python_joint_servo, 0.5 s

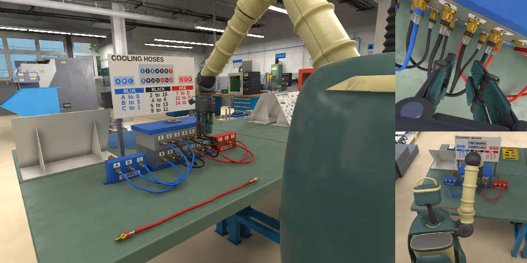R joints 155 9 -16 106 0 -43 -10, 700 -432 168, 9 -1 -100, -14 -99 0, 29. Torso joints 549. Base. Camera 73 458 391, 59 -78 -21, -80 -59 -3
arm.servo_j([2.704, 0.161, -0.281, 1.847, -0.008, -0.743, -0.177])
arm.gripper.move(0.029)
torso.move(0.549)
base.move(0.000, 0.000, 0.000)

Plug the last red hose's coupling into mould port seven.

arm.servo_j([2.766, 0.110, -0.108, 1.992, -0.059, -0.698, -0.289])
arm.gripper.move(0.064)
